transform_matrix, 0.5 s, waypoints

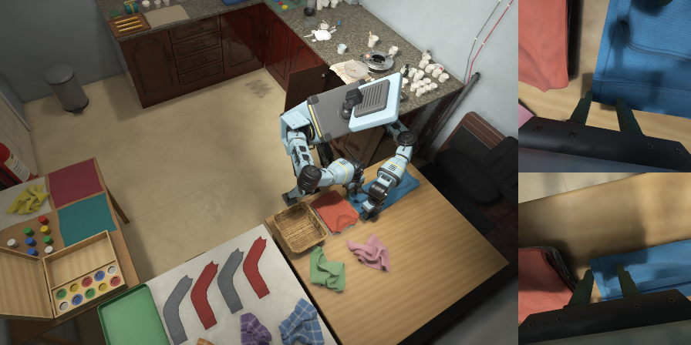R 441 -67 789, 26 1 -97, -9 100 -1, 41. L 583 -57 788, 14 0 -99, -9 100 -1, 42. Base. Camera 1034 -976 2361, -50 27 -83, 44 90 3
right matrix: -0.961 -0.091 0.260 0.441 -0.091 0.996 0.011 -0.067 -0.259 -0.013 -0.966 0.789; gripper: 0.041
left matrix: -0.986 -0.094 0.140 0.583 -0.094 0.996 0.004 -0.057 -0.139 -0.010 -0.990 0.788; gripper: 0.042
base: 0.000 0.000 0.000

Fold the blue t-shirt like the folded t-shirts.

right matrix: -0.962 -0.083 0.260 0.441 -0.084 0.996 0.008 -0.064 -0.260 -0.014 -0.965 0.782
left matrix: -0.986 -0.093 0.140 0.584 -0.092 0.996 0.014 -0.057 -0.140 0.001 -0.990 0.782
